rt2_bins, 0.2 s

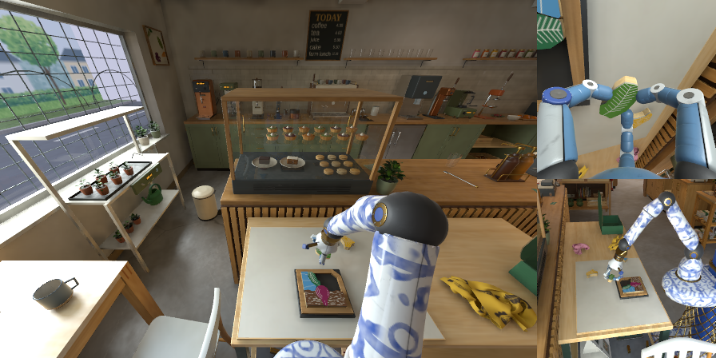R 543 -95 889, 34 -7 -94, 88 -32 35, 32, tips 0 -29 132, 18 12 132, -19 12 132. Base. Camera 30 151 1582, 85 -1 -52, -1 -100 0

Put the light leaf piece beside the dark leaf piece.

0 117 128 128 143 127 84 223 128 128 128 128 128 128 128 128 128 128 128 128
